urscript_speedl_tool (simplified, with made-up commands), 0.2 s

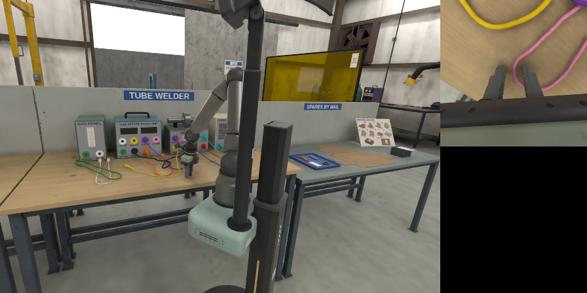R -144 515 1179, -8 100 3, 37 0 93, 26. Base. Camera 530, 1 28 96, 100 -5 0

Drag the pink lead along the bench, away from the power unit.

speedl(in_tool([0.000, 0.000, 0.000, 0.01, 0.02, 0.00]), a=5)
rq_move(195)
set_base([0.000, 0.000, 0.00])
